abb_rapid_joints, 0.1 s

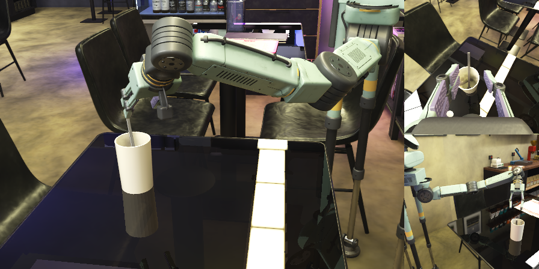R joints -17 87 55 47 -112 -102 73, 843 -200 215, -24 -71 -66, -93 35 -4, 50. Torso joints 585. Camera 1385 518 556, -64 -64 -42, -70 72 -3
MoveAbsJ [-17.2,86.9,54.8,47.3,-111.6,-101.5,72.9], vmax, fine, tool0;
g_MoveTo 50.4;
Set_torso [584.6];

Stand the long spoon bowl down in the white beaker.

MoveAbsJ [-17.1,88.9,55.6,45.5,-111.8,-102.7,73.7], vmax, fine, tool0;
